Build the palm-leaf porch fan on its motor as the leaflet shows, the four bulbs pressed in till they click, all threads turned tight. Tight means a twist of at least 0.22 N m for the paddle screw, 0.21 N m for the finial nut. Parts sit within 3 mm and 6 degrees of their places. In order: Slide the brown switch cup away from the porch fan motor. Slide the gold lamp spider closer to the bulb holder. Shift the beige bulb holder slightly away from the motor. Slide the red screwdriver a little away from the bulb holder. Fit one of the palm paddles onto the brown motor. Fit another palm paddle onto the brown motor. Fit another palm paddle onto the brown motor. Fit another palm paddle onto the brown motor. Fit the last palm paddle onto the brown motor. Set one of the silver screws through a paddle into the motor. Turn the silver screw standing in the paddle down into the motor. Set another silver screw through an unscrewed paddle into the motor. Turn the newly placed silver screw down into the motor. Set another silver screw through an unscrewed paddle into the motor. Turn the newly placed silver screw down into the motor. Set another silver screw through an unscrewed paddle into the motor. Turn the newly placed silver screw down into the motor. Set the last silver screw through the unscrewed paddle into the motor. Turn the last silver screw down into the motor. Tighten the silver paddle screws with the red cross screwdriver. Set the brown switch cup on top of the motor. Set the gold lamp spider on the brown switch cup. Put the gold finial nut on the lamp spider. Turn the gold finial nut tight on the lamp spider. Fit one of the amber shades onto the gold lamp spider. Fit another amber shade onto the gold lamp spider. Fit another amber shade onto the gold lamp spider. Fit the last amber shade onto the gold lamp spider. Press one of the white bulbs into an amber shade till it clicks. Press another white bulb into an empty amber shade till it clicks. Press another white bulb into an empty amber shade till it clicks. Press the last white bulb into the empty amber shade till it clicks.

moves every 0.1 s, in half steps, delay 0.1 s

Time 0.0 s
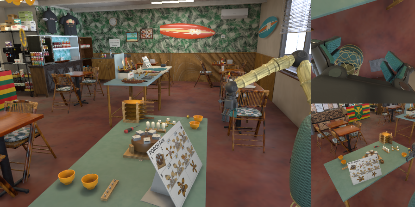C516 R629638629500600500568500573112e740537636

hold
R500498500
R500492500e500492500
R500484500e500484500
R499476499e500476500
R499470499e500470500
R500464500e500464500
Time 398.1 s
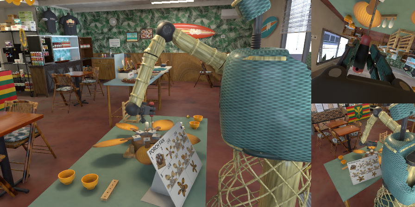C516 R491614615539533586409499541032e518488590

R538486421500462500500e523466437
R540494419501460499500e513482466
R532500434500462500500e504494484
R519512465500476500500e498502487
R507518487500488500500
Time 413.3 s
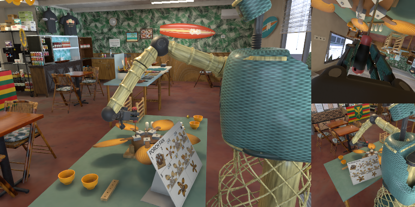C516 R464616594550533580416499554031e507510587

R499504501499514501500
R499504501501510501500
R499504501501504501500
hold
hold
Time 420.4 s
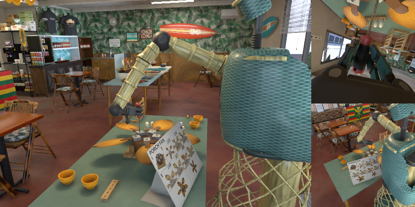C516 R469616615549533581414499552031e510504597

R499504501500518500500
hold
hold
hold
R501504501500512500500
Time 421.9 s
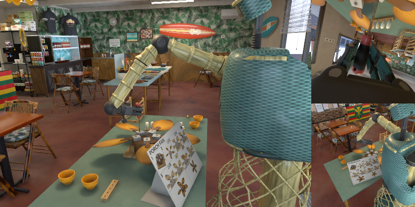C516 R468616616563533571425500566032e508508598

hold
R501496501500500503500
R501488501500492503500
R498476511496492504500
R491474524489496509500
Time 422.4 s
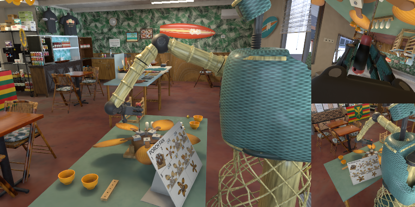C516 R468615616560534572423499564032e510504598

R481486550470500524500
R473500570452500540500e555430614
R472508577444500546500
R471512572445500544500e573450636
R470516570444500546500e576452615
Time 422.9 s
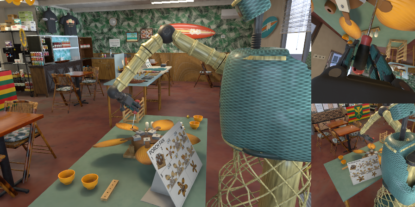C516 R462614632544573553423500563032e524490627

R467520576438500552500e583450602
R466516578437506556500e587464612
R470512573444530557500e588492629
R474510563455556551500
R478510550469574542500
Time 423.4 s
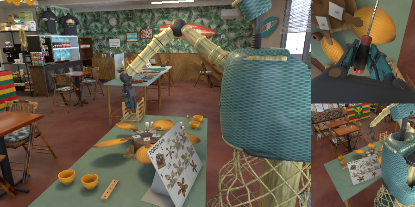C516 R454618652503600504434499575032e546484657

R483506539481584535500
R486504533492590529500
R486506533498592520500
R484508537500594511500
R487512540502594504500
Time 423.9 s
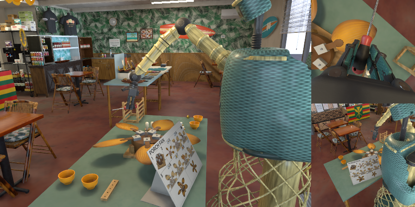C516 R449621663475597502509500600032e544478648

R489514539503596500500
R488512536503596500500
R490512531503594500500
R490514531503594500500
R490516531501594499500e436556413
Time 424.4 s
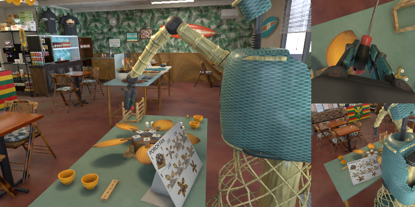C516 R446624673486597521583500555032e525484618

R488518530501594499500e441566431
R491518527503594500500e444574442
R492520526503596500500
R492520526501594501500
R492524526501592501500
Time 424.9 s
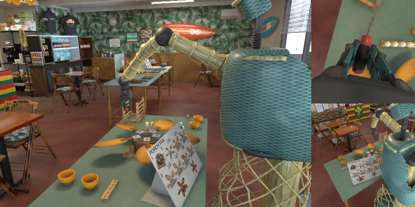C516 R443629681509597524595500468032e511504605

R491532530500590500500
R487546537500580500500
R485574549501544501500
R483600553501514501500
R486614544
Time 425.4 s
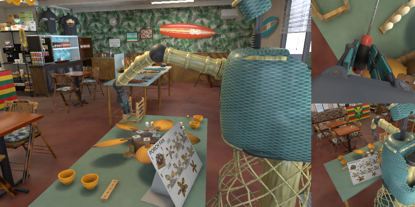C516 R440643692522596515557499418032e504531616

R490618529
R495608514
R499590504501498501500
R500564500
R500542500
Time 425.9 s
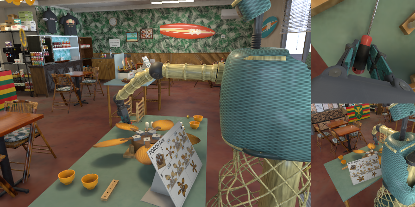C516 R438672697522596515557499418032e504554624

R500522500
R501514499
hold
hold
R500502500
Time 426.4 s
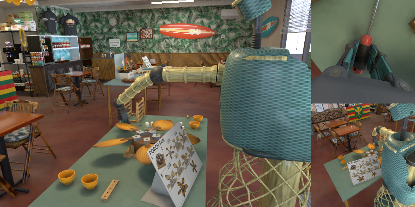C516 R438676698522596515557500418032e504557625

R499500501500500500522
hold
hold
hold
hold
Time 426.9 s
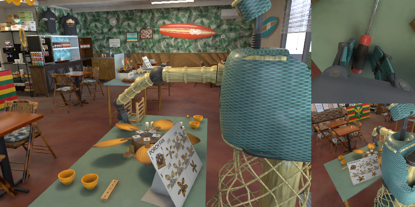C516 R437677698522596515557500418054e504558625

hold
hold
hold
hold
R496478496
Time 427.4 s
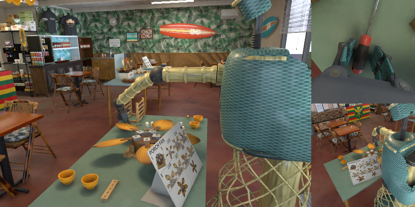C516 R437677698522596515557500418054e504558625

R491456492
R491450492
R497456494
R497442500
R499420501
